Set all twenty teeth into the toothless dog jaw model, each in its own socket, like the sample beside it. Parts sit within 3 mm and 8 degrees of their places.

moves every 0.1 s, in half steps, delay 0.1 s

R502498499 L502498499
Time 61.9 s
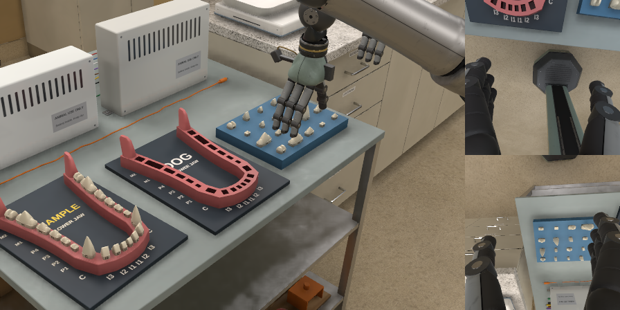C533 R603650616500600500437500422126t500425645i523574647m500574647r477574647e671556639 L547663543500600500563500578126t500576645i523426647m500426647r477426647e534565475

Ri500503499r500503499
Ri500511495r500511495
Ri500520489r500520489
Ri500519489r500519489
Ri500516489r500516489
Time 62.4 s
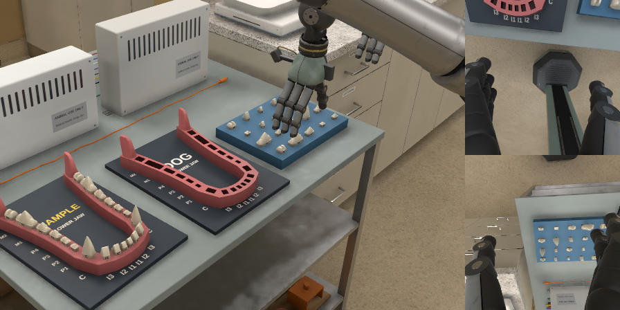C533 R603650616500600500437500422126t500425645i523588640m500574647r477588640e671556639 L547663543500600500563500578126t500576645i523426647m500426647r477426647e534565475

Ri500511491r500511491
Ri500507494r500507494
hold
hold
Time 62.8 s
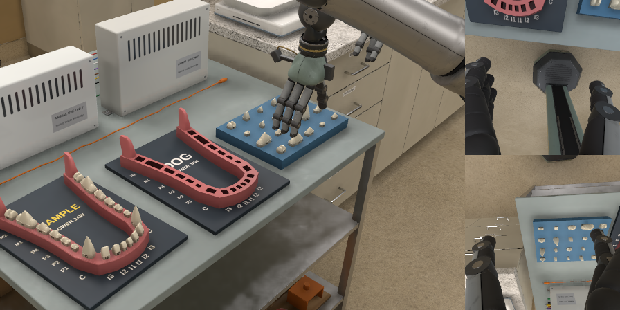C533 R603650616500600500437500422126t500424645i523602630m500574647r477602630e671556639 L547663543500600500563500578126t500576645i523426647m500426647r477426647e534565475

R502496499 L502496499
R502486499e497488500 L502486499e500488503
R503472498e497474500 L502472499e500474503
R503462498e497464500 L503460498e500464503
R503452498e497460500 L503452498e501460502
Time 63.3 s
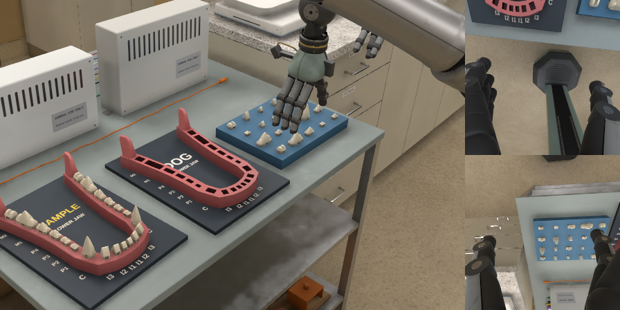C533 R603647616500600500437500422126t500424645i523602629m500574647r477602629e671553639 L546660543500600500563500578126t500576645i523426647m500426647r477426647e535562475

R502450499e499458498 L502450499e501458502
R502454499e497460500 L502456499e500460503
R502458499e496460501 L502458499e498460504
R502456499e496458501 L502456499e498458504
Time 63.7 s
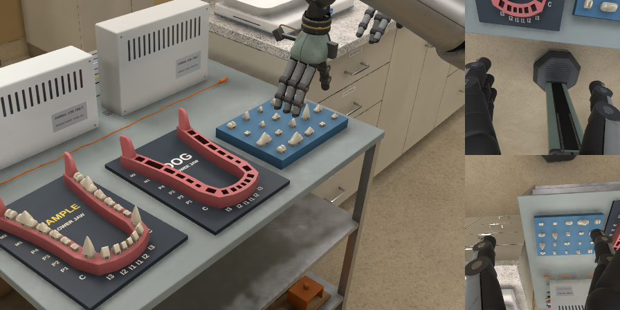C533 R603638615500600500437500422126t500424645i523602629m500574647r477602629e672544639 L546650543500600500563500578126t500576645i523426647m500426647r477426647e535553474

R502456499e497458500 L502456499e500456503
R502458499e497460500 L503458498e501460504
R502460499e496462501 L504460499e499462506
R502458499e496460501 L503458500e498462504
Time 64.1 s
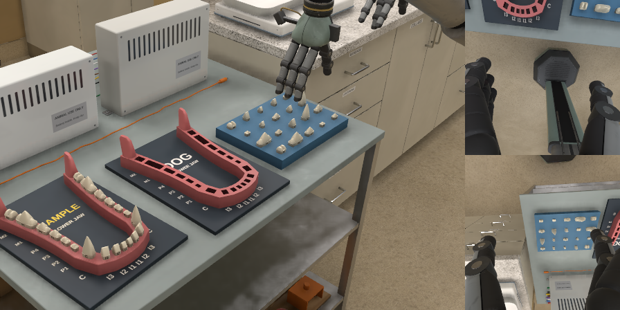C533 R603628616500600500437500422126t500424645i523602629m500574647r477602629e672535639 L546640543500600500563500578126t500576645i523426647m500426647r477426647e535544474

R502456499e497458500 L502456499e500460503
R502460499e497460500 L502460499e500460503
R503460498e497462500 L503460498e500460503
R503462498e496464501 L503460498e498462504
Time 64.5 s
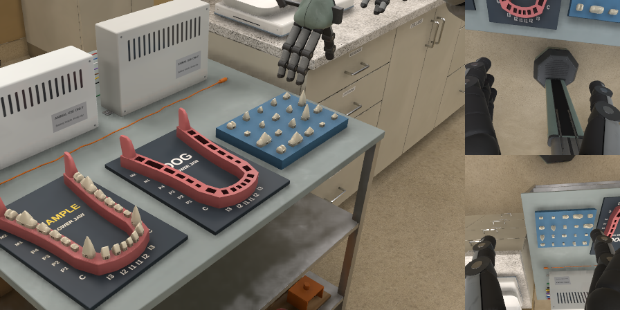C533 R603619616500600500437500422126t500424645i523602629m500574647r477602629e672526639 L547631543500600500563500578126t500576645i523426647m500426647r477426647e535535475

R502462499e496464501 L502462499e498464504
R503470500e494466502 L502470499e498466507
R502482499e494476502 L502482499e498476507
R502492499
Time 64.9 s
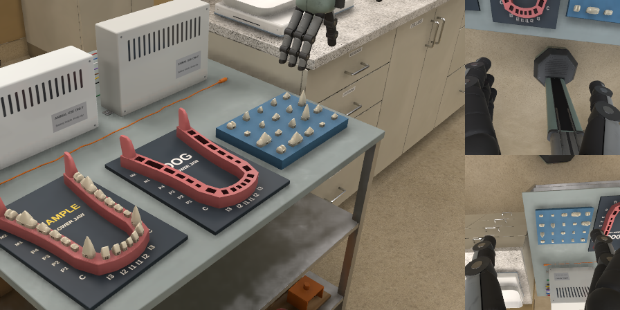C533 R603611616500600500437500422126t500424645i523602629m500574647r477602629e671518639 L547624543500600500563500578126t500576645i523426647m500426647r477426647e535527475

hold
hold
hold
hold
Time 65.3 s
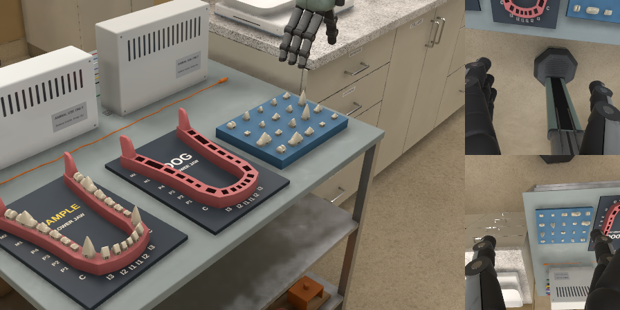C533 R603611616500600500437500422126t500424645i523602629m500574647r477602629e671516639 L546623543500600500563500578126t500576645i523426647m500426647r477426647e534526475

R503496498t500503500m500498500 L497496490
Rt500506500m500494500 L490498480
Rt500509500m500491500 L479498461
Rt500510500m500490500 L470498443
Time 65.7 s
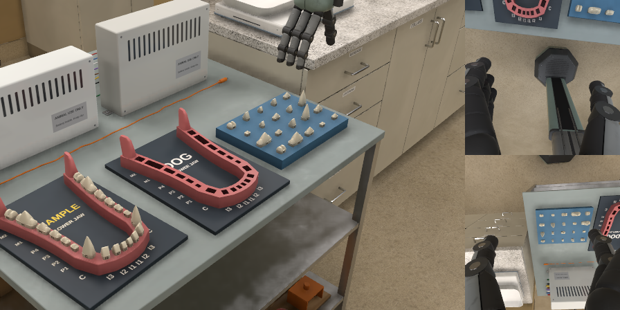C533 R603610616500600500437500422122t500429645i523602629m500569647r477602629e671516639 L545623540500600500563500578126t500576645i523426647m500426647r477426647e534526473

R502496496t500510500m500490500 L461498427
Rt500508499m500490499 L455498419
Rt500506499m500489499 L458498424
Rt500506500m500489500 L466498438e510514443
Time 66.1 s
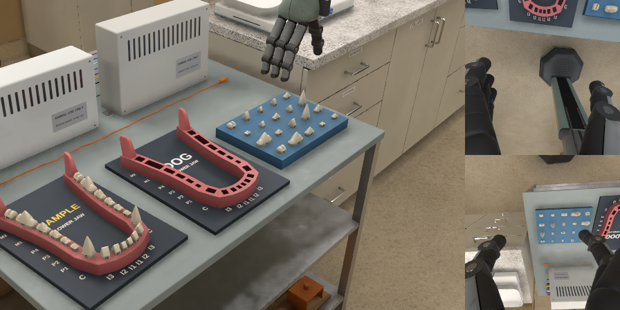C533 R603610615500600500437500422098t500440645i523602629m500556647r477602629e671516639 L536623525501600500563500578126t500576645i523426647m500426647r477426647e535530456

Rt500507500m500495500 L478498457
Rt500508500m500494500 L487498475
Rt500508500m500495500 L496498488
Rt500506500m500499500
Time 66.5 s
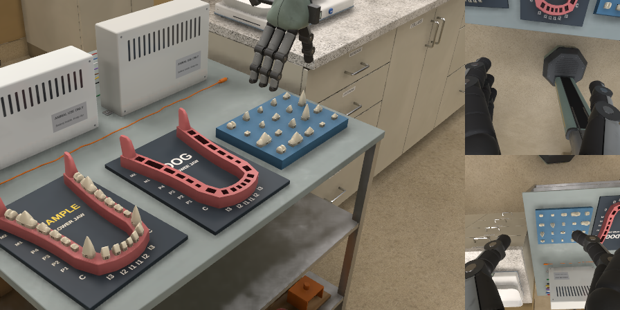C533 R603610615500600500437500422082t500447645i523602629m500547646r477602629e671516639 L531623516501600500563500577126t500576645i523426647m500426647r477426647e537533446

Ri500499501m500490500r500499501 L503498500
Rt500498500i500501500m500499500r500501500
Rt500500499
Rt500504500m500503500
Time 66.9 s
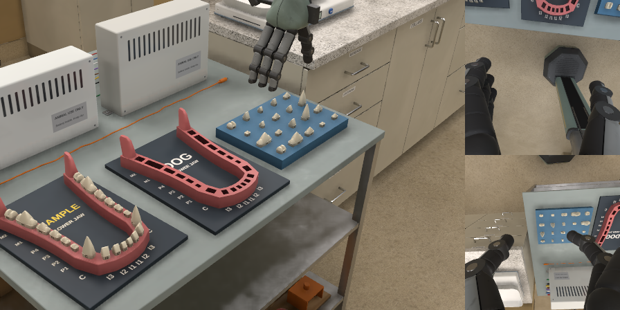C533 R603610615500600500437500422073t500450645i523602629m500541647r477602629e671516639 L531623516501600500563500578126t500576645i523426647m500426647r477426647e537534446

R504498499t500508500i500497502m500489499r500497502 L504496499
Rt500501500i500499500m500501500r500499500
R504498499t500501500m500499500 L504496499
Ri500502499m500506501r500502499
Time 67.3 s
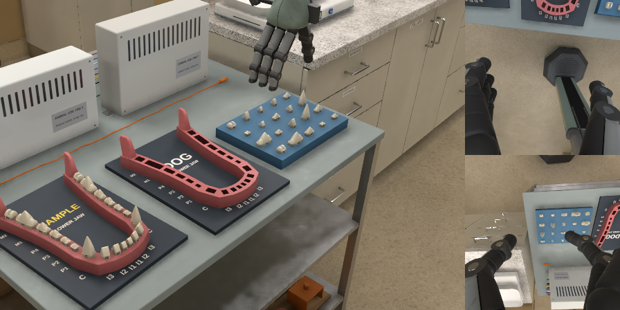C533 R603610615500600500437500422068t500454645i523601630m500540646r477601630e671516639 L531623516501600500563500578126t500576645i523426647m500426647r477426647e537533446

Ri500501500m500503500r500501500
hold
Ri500499500r500499500 B501502502
B506508508
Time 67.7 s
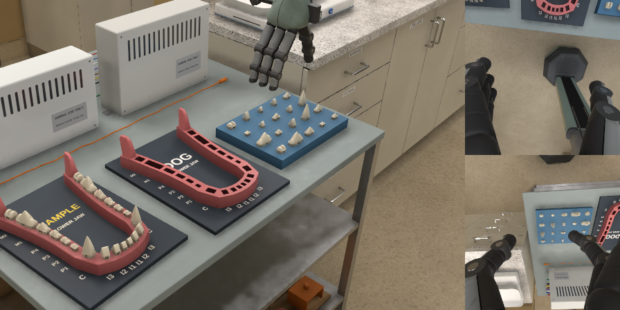C533 R603610615500600500437500422072t500454645i523602629m500543647r477602629e671516639 L531623516501600500563500578126t500576645i523426647m500426647r477426647e537533446

Ri500501499r500501499 B512517518
B518527527
B523536535
B527543542
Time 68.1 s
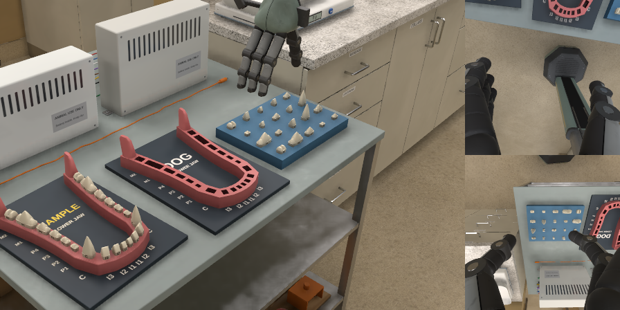C533 R588610609499600499442499419072t500454645i523603629m500544647r477603629e657516637 L523622506500600499558501581126t500576645i523426647m500426647r477426647e533533438

B530548548
B533552553
B534555555
B534556556
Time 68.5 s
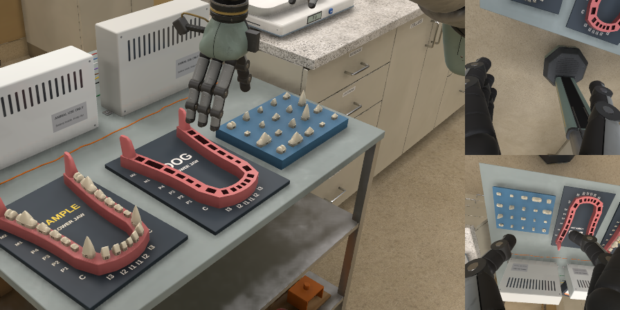C533 R549610587500600500455500411072t500454645i523603629m500544647r477603629e616516626 L500623475501600500545500589126t500576645i523426647m500426647r477426647e522533411

B534556556
B533553554
B531550551
B529545545
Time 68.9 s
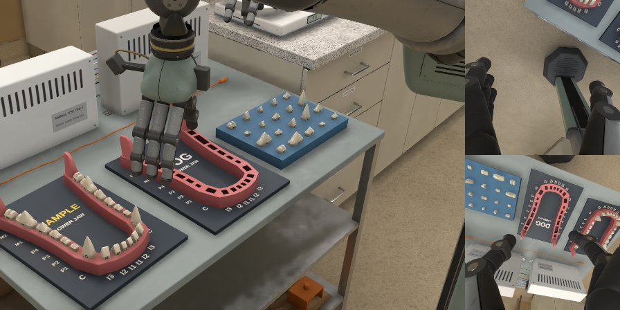C533 R512610557500600500470500405072t500454645i523603629m500544647r477603629e572516607 L482623438501600500530500595126t500576645i523426647m500426647r477426647e514533378

B525538538
B520531531
B514522523
B508513514
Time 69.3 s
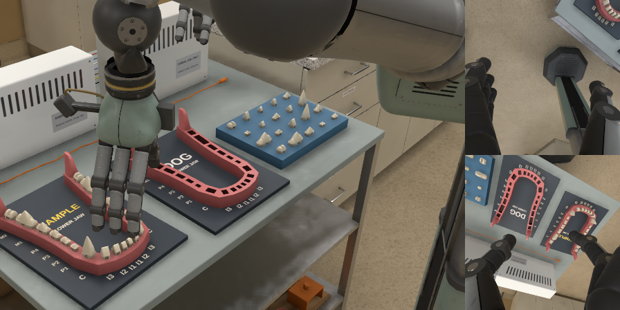C533 R490610533500600500481500402072t500454645i523603629m500544647r477603629e542516588 L473623412501600500519500598126t500576645i523426647m500426647r477426647e512533354

hold
R507498507
hold
hold
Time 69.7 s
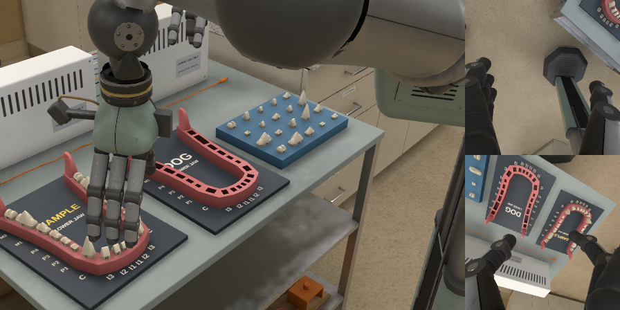C533 R488610531500600500483500402072t500454645i523603629m500544647r477603629e536516584 L473622409501600500518500598126t500576645i523426647m500426647r477426647e512533350

hold
hold
hold
hold
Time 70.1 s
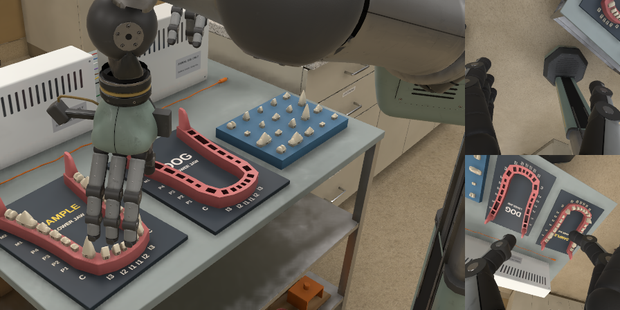C533 R488610530500600500483500402072t500454645i523603629m500544647r477603629e536516584 L472623408501600500518500598126t500576645i523426647m500426647r477426647e512533350

hold
hold
E496500
E479500
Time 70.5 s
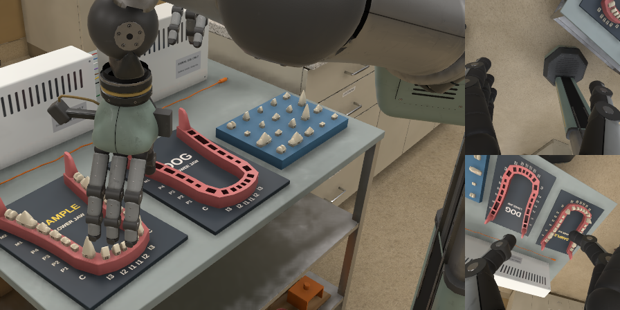C533 R488610531500600500482500402072t500454645i523603629m500544647r477603629e536516584 L473623409501600500518500598126t500576645i523426647m500426647r477426647e512533350

E450500
E416501
E387501
E366501
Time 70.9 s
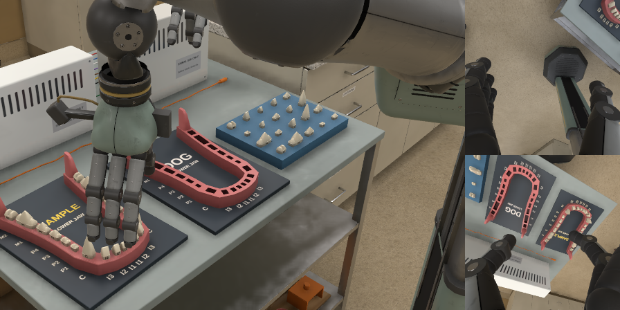C533 R488610530500600500482500402072t500454645i523603629m500544647r477603629e536516584 L473623408501600500518500598126t500576645i523426647m500426647r477426647e512533350

E358501
E363501
E381501
E410501
